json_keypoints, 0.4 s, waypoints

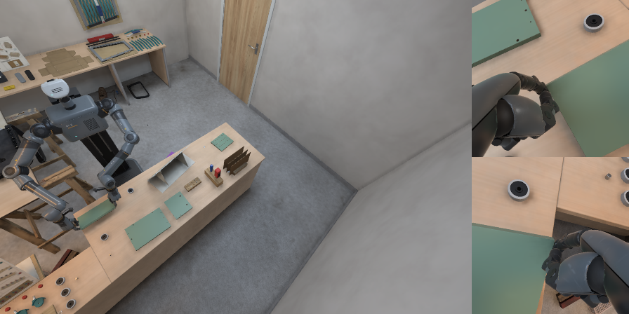R 565 -374 118, -47 23 -85, 80 -30 -52, 0, tips 35 77 95, 30 110 120, 6 40 65, -13 37 60. L 544 -113 110, -43 -26 -87, -88 -9 46, 0, tips 36 -77 95, 30 -111 120, 6 -40 65, -13 -38 59. Base. Camera 1471 118 1700, -35 43 -83, 63 76 13
{"right": {"points": [620.9, -401.7, 220.7, 557.0, -371.0, 123.5, 573.0, -376.9, 113.1], "thumb": [35.0, 77.0, 94.7], "index": [29.5, 110.0, 120.2], "middle": [5.6, 40.1, 65.0], "ring": [-13.0, 37.3, 59.5]}, "left": {"points": [594.8, -82.0, 214.1, 534.8, -114.3, 114.8, 552.5, -112.5, 105.5], "thumb": [35.5, -77.4, 94.9], "index": [29.7, -111.1, 119.7], "middle": [5.6, -40.5, 64.6], "ring": [-13.0, -37.7, 59.5]}, "base": [0.0, 0.0, 0.000]}

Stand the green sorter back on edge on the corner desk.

{"right": {"points": [570.8, -401.3, 251.8, 519.9, -369.1, 147.5, 537.3, -374.3, 139.3], "thumb": [34.9, 77.0, 94.7], "index": [28.6, 103.6, 122.1], "middle": [5.6, 40.1, 64.9], "ring": [-12.9, 37.3, 59.4]}, "left": {"points": [543.4, -92.7, 245.7, 495.8, -124.2, 139.7, 514.6, -123.1, 132.8], "thumb": [34.9, -77.4, 95.6], "index": [29.6, -106.6, 121.8], "middle": [5.6, -40.5, 64.5], "ring": [-12.8, -36.9, 59.8]}, "base": [-0.1, 0.0, 0.000]}
